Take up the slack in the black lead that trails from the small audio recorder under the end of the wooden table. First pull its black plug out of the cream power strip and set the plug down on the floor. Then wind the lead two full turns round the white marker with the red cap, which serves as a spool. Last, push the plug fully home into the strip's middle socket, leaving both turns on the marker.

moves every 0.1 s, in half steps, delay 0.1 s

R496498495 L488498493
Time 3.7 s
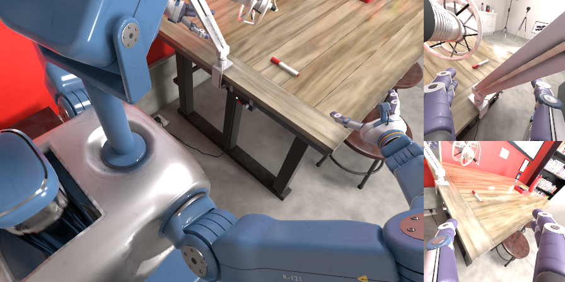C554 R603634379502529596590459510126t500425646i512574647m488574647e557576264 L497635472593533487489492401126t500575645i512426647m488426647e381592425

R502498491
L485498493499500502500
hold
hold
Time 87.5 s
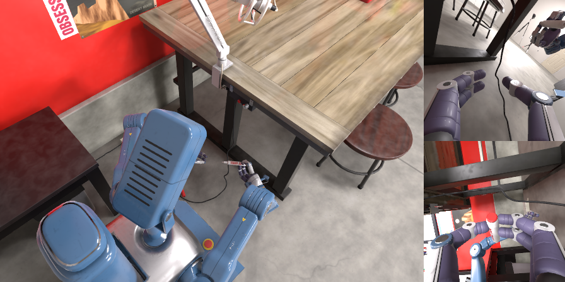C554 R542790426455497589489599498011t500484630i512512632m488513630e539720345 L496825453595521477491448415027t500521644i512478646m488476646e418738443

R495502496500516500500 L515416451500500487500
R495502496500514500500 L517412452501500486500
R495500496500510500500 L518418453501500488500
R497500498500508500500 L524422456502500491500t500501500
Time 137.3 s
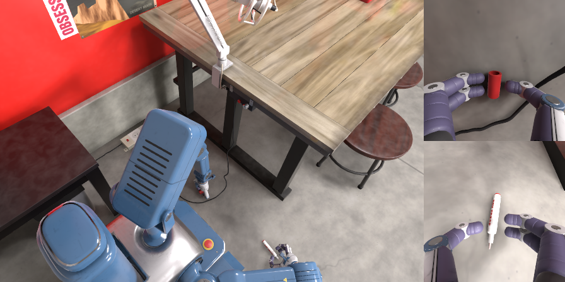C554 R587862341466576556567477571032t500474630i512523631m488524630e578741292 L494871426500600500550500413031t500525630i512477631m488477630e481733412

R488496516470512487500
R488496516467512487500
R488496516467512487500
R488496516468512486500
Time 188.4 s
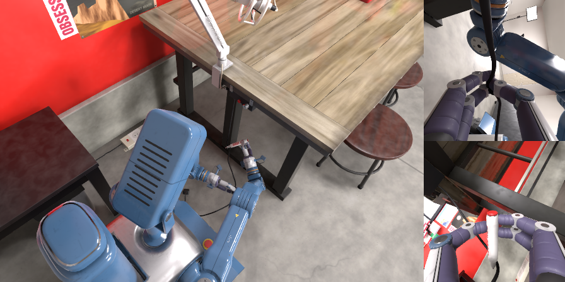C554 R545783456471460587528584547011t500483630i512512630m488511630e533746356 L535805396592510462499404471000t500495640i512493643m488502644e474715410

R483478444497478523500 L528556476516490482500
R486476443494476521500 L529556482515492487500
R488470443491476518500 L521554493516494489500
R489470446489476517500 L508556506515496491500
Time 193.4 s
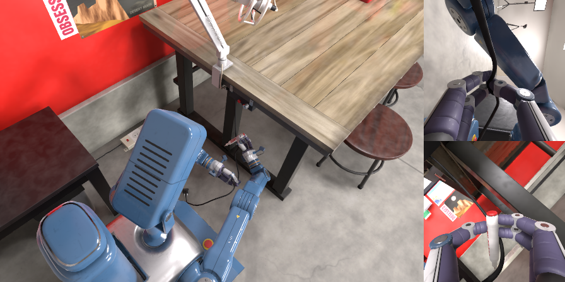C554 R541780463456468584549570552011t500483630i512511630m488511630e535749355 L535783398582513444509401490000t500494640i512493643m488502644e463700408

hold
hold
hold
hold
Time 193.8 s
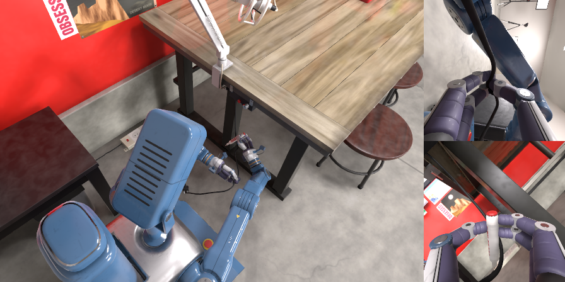C554 R541780463456470585551569551011t500483630i512511630m488511630e535748355 L534780399581513443510401492000t500494640i512493643m488502644e460698408

hold
hold
hold
hold
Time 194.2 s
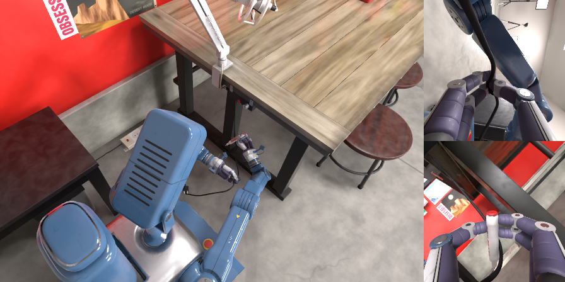C554 R541779463456470585551569551011t500483630i512511630m488511630e535748355 L534780399581513443510401492000t500494640i512493643m488502644e460699408

hold
R498498499501500496500 L496480505499502504500
R500498500499500492500 L491460511497506508500
R502498501496502489500 L487444517496508512500
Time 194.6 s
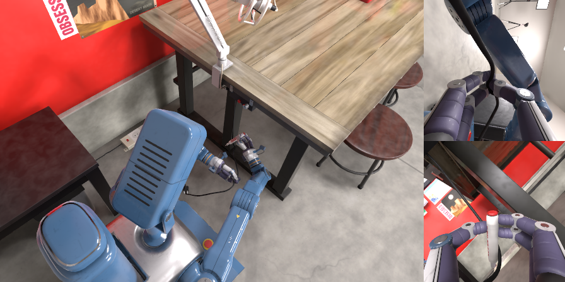C554 R542779463456470585552569551011t500483630i512512630m488511630e535748355 L534779400580514442511401492000t500494640i512493643m488503644e459698408

R506498502494502488500 L483434525495508514500
R506496499494500488500 L480424532495510514500
R507496498493498487500 L478422538496512515500
R506494495490498487500 L474422543498514516500
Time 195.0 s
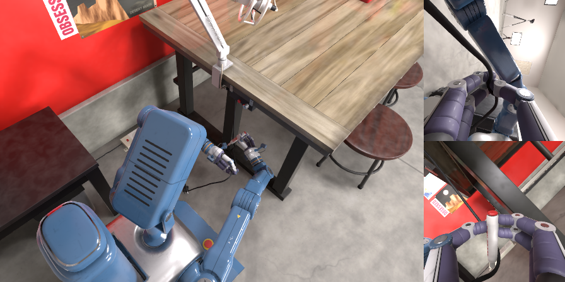C554 R543779464454477586557567548011t500483630i512512630m488510630e536746355 L531766405575518437520402495000t500494640i512495642m488503644e447691408

R506494492487496487500 L469424547498514516500i500519490
R506496489487496487500 L468434548499512514500
R505498486489496491500 L470446545500510513500
R503498487489496494500 L476460537500510510500
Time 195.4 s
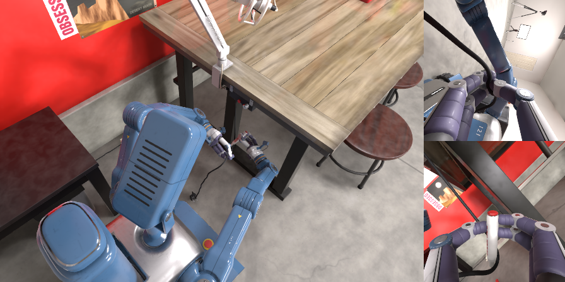C554 R545778463450488586561566544011t500483630i512512630m488510630e537741354 L524751414566526430530405494000t500494640i512495642m488503644e436688410

R501498488491496495500 L481470528499508507500
R499500492 L488484516
L494492505
L498496499502500501500
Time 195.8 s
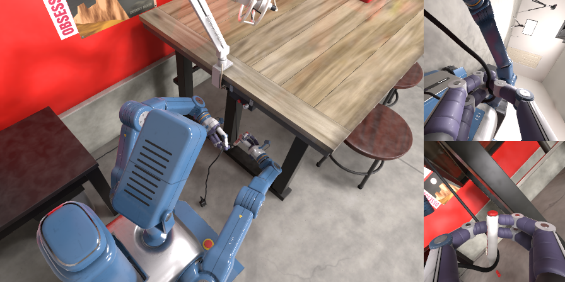C554 R546777462448494585561567542011t500483630i512512630m488510630e537737353 L520745421561529426535407492000t500494640i512495642m488503644e433689412

hold
Ri500481488m500484491 L498498499
hold
hold
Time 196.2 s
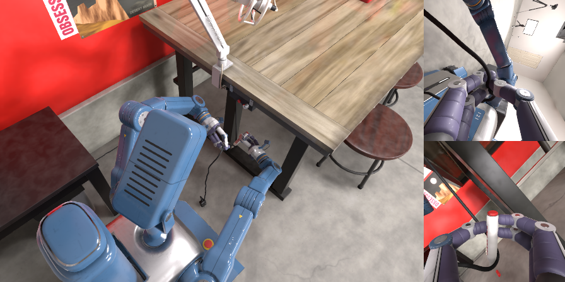C554 R545777462448494585561567542011t500483630i512512630m488510630e537737353 L520745421561530426535407492000t500494640i512495642m488503644e433689412

hold
hold
hold
hold
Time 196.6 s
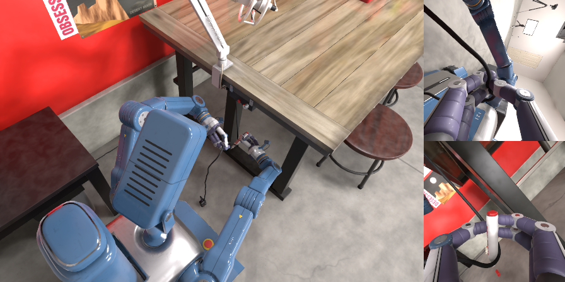C554 R545778462448495585561567542011t500483630i512511630m488510630e537737353 L520745421561530426535407492000t500494640i512495642m488503644e433689412

hold
hold
hold
hold
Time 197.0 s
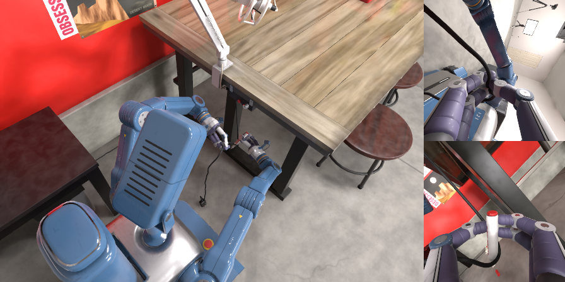C554 R545778462448495585562567542011t500483630i512511630m488510630e537737353 L520745421561530426535407492000t500494640i512495642m488503644e433689412

hold
hold
hold
hold
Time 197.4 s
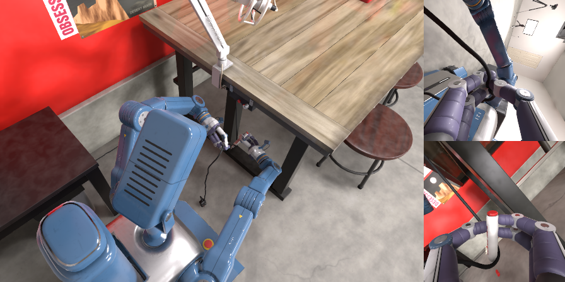C554 R545777462448494585562567542011t500483630i512512630m488510630e537737353 L520745421561530426535407492000t500494640i512495642m488503644e433689412

hold
R499500492497498498500 L491492511500502503500
R500498487492496497500 L486486525502506504500
R501496483488492496500 L479484540504508505500
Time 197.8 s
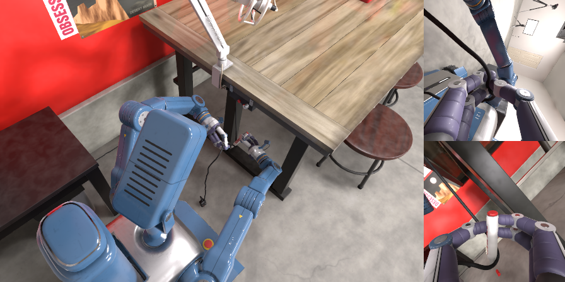C554 R546777461448495585561567541011t500483630i512512630m488510630e537737352 L520745422560530426536407491000t500494640i512495642m488503644e433689412

R502494478484490498500 L475486549504510508500
R501488473480490500500 L468490554507512508500
R499486469479488501500 L467494553508512506500
R499486469479488504500 L469500547508510506500
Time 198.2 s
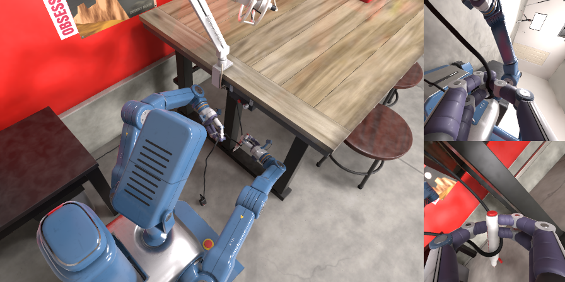C554 R546776457442507581559572536011t500483630i512511630m488511630e539731350 L513742433552536422539409484000t500494640i512495642m488503644e433695418

R499488472481488505500 L475506539509508505500
R496490476485490506500 L480506530509506502500
R495492481489494504500i500481489m500483489 L484506521506506499500
L491504508
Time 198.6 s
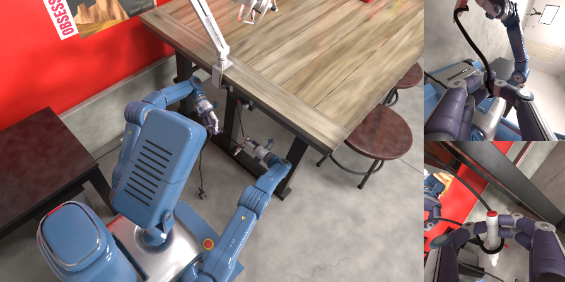C554 R546775452436515575554579531011t500483630i512511630m488511630e540728348 L508744441546542422540411477000t500494640i512495642m488503644e434699422

R496496495499498502500 L497500500502500501500
R497496498500498500500
hold
L498498499
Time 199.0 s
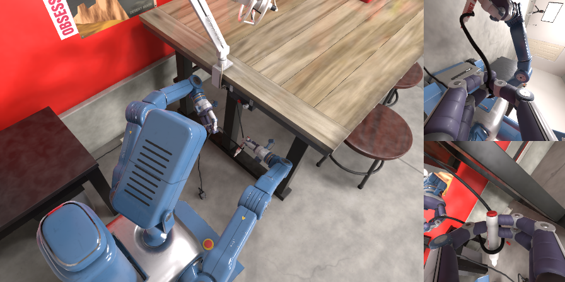C554 R546774451435516574553579530011t500483630i512511630m488511630e540728348 L508744442546542422540412476000t500494640i512495642m488503644e435699422

hold
hold
hold
hold
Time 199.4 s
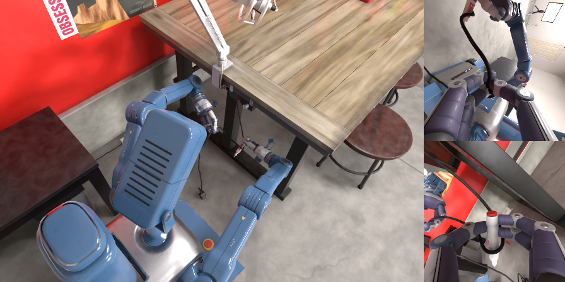C554 R546774451435516574553579530011t500483630i512511630m488511630e540728348 L508744442546542422540412476000t500494640i512495642m488503644e435699422

R496498495 L497498500
R496496489495496504500 L491504508503502500500
R495492481489492507500 L487510517506504499500
R492488474484490511500 L483518525510506497500
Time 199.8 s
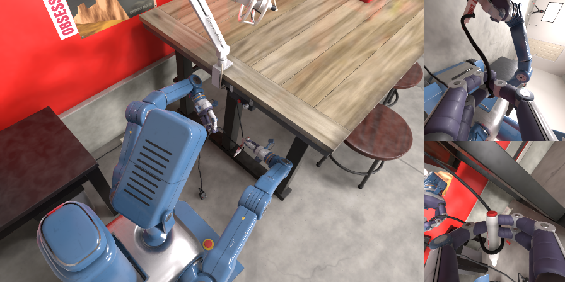C554 R546774450434516573552580529011t500483630i512511630m488511630e540728348 L507745443545543422540412475000t500494640i512495642m488503644e435699422

R490486470482490514500 L482526529514506495500
R490484467479488517500 L483538532515504494500m500525484
R489484466480486520500 L487546533516504492500
R486486469481488521500 L492548527516502489500
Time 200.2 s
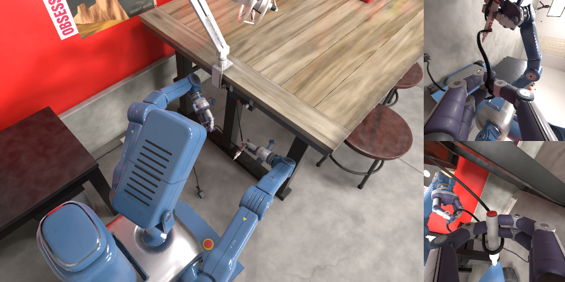C554 R545772445427518566542588522011t500483630i512511630m488511630e541726347 L504751449544548424536413466000t500494640i512495642m488503644e435703426

R485488473484490521500 L498548519514502488500
R488488480488492516500 L500542513513500490500
R491492485491492511500 L501532508509498492500
R493494489497496508500 L500516503506498495500
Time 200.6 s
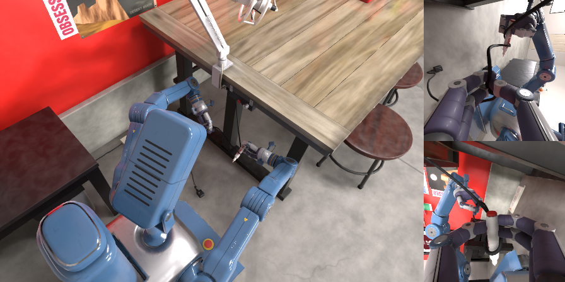C554 R542770440420515559528595513011t500483630i512511630m488511630e542726346 L504761454546552428529415457000t500494640i512495642m488503643e435707428

hold
hold
R498498496
L498498499500500500500
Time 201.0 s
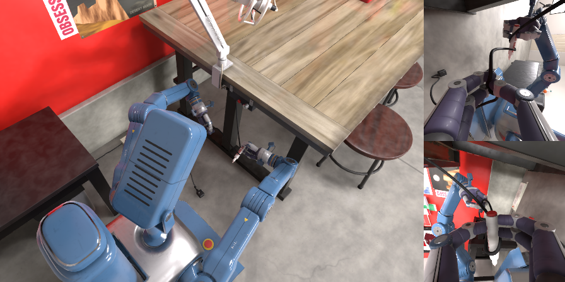C554 R542769439419514557525596512011t500483630i512511630m488511630e542727346 L504763455548553430527415455000t500494640i512495642m488503643e434707429

hold
hold
L498498496
R496498495
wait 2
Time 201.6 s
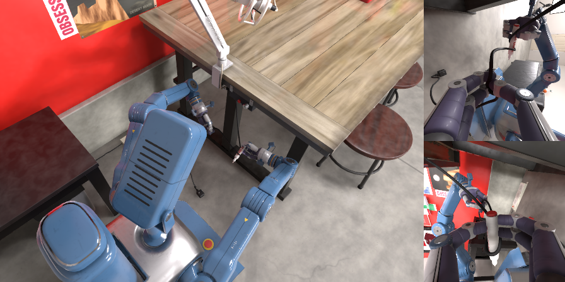C554 R542770438419514557525596512011t500483630i512511630m488511630e542726346 L504763455548553430527415455000t500494640i512495642m488503643e435707429

hold
R495496494496498505500 L502512501502498497500
R491494488493496509500 L506530502506498492500
R488492486491494515500 L512548501509498485500
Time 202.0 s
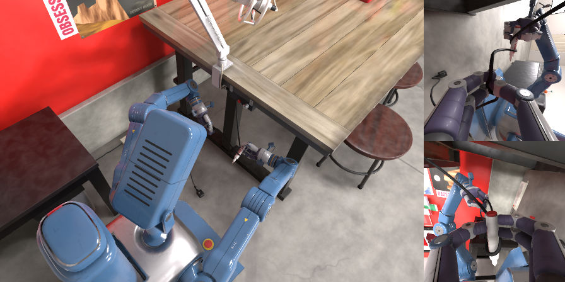C554 R541769438418513556522597510011t500483630i512511630m488511630e542726346 L504765455549553431526415454000t500494640i512495642m488503643e434708429

R487490485491494521500 L517558498512496481500
R485492483492496524500 L525566491513492480500
R483494482492498524500 L531568486513490477500
R483496487494500524500 L533570480511490476500
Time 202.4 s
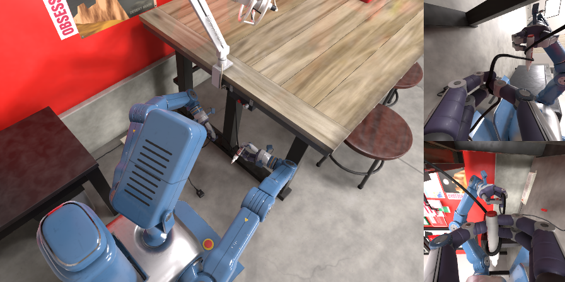C554 R539768435415504553507600504011t500483630i512511630m488511630e543727346 L510778455559551437515416448000t500494640i512495642m488503643e434710430

R485498491497502523500 L535566474510488475500
R486498492500504520500 L536558470508488476500
R486498492502504517500 L532550469506488479500
R488500496503504512500 L524538473504490485500
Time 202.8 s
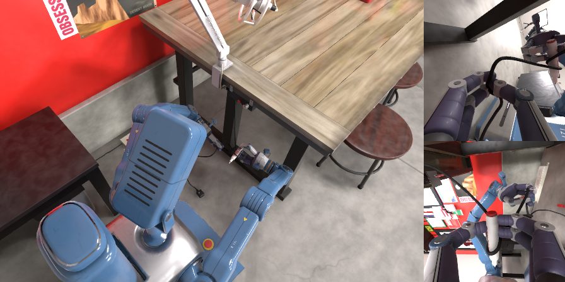C554 R536767433417490555490599503011t500483630i512511630m488511630e541727347 L519793449573542446504418443000t500494640i512495642m488504643e437714432

R491502498502504507500 L517526478501492488500
L510512487
hold
hold
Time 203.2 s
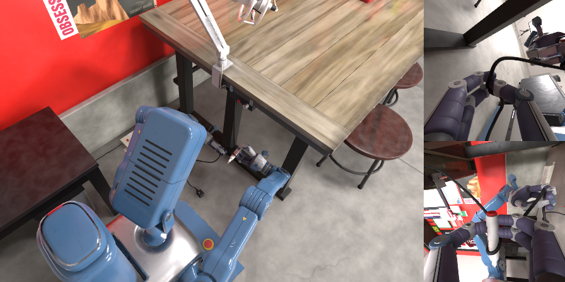C554 R535767433419487557487599504011t500483630i512511630m488511630e541727347 L521797446577538448502418442000t500494640i512495642m488504643e439715432

hold
R497498498502504504500 L506510489501496496500
R494500498504506508500 L516522479500492490500
R490502500505508509500 L526534467498490486500
R490504503507512508500 L530538458498490483500
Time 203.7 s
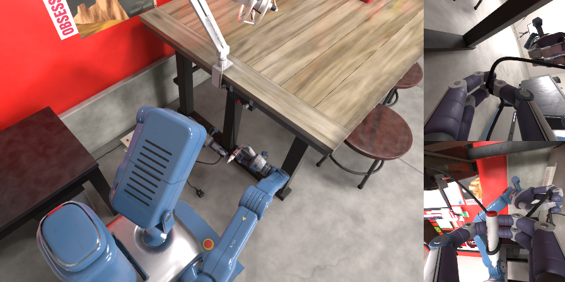C554 R535768433420484558484599506011t500483630i512511630m488511630e540727348 L523799444579536450501418442000t500494640i512495642m488504643e441716432

R492506504509514507500 L535540449498488483500
R492508507512516507500 L537538440495486484500
R493510509515518504500 L537532433492486484500m500523485
R494512511514520501500 L535524431491486485500
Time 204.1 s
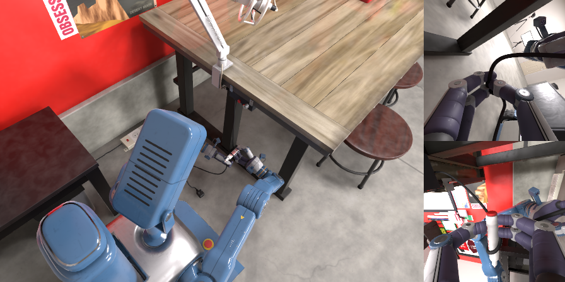C554 R534769435427476564480597514011t500483630i512511630m488511630e538727349 L531807434587525456495417444000t500494640i512496642m488504643e451721431

R496512512514520498500 L530512432490488490500
R496510512512518497500 L524504440489490491500
R499506512511516496500 L515498451491494493500
R498506509508512496500 L509496466492496497500
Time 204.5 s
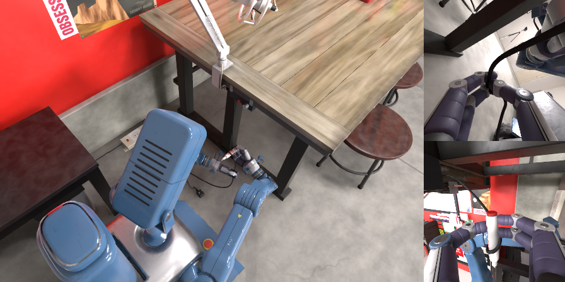C554 R533772438437469571484595526011t500483630i512511630m488511630e536729351 L538811420592514463493414450000t500493639i512497641m488505642e464725425

R496502505 L503494482i500516491
R497500500
hold
hold
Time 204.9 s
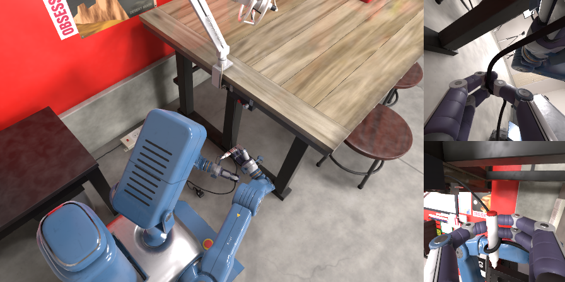C554 R533773440440468573487594531011t500483630i512511630m488511630e535730352 L539810416593512464493412452000t500493639i512497641m488505642e468725422

Lm500523486
Lt500476481i500516492
hold
Li500517491m500523485
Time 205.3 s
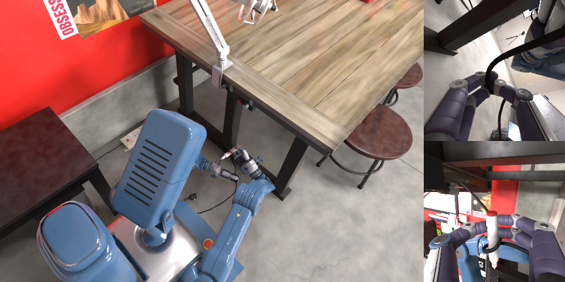C554 R533773439440468573487594530011t500483630i512511630m488511630e535730352 L539810416593512464493412452000t500492639i512498641m488506642e468725422

Lt500477481
R498498499
R499500502504504498500 L502496491498500499500
R499502507506508495500 L503494480494498498500
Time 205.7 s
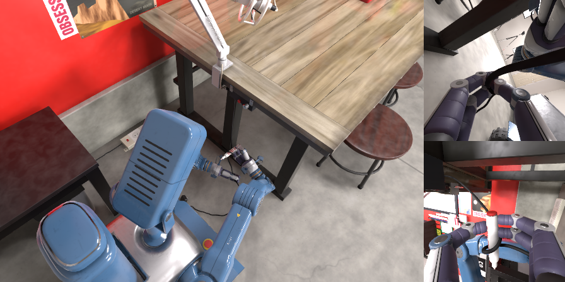C554 R533773440440468573487594531011t500483630i512511630m488511630e535730352 L539810416593511464493412453000t500489638i512499641m488507642e468725422

R500506513508512493500 L504490472490496500500t500479483
R502508517510514490500 L502486468488496499500i500516491
R502506517510514490500 L502486471488498499500
R502504514509512492500 L502488478490498500500
